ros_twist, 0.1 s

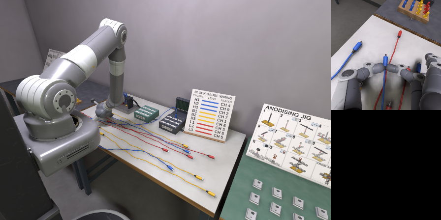R 409 426 21, -20 69 -69, 90 42 15, 5, tips 0 -17 158, 30 108 169, 0 11 161, -30 110 169. Camera -100 -551 667, 70 52 -49, 61 -79 4

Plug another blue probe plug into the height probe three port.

twist: {linear: {x: 0.062, y: -0.075, z: 0.170}, angular: {x: -0.30, y: -0.14, z: -0.14}}
gripper: {position: 0.000}
thumb: {thumb_x: 0.000, thumb_y: -0.015, thumb_z: 0.002}
index: {index_x: 0.000, index_y: -0.026, index_z: 0.016}
middle: {middle_x: 0.000, middle_y: 0.013, middle_z: 0.007}
ring: {ring_x: 0.000, ring_y: 0.000, ring_z: 0.000}
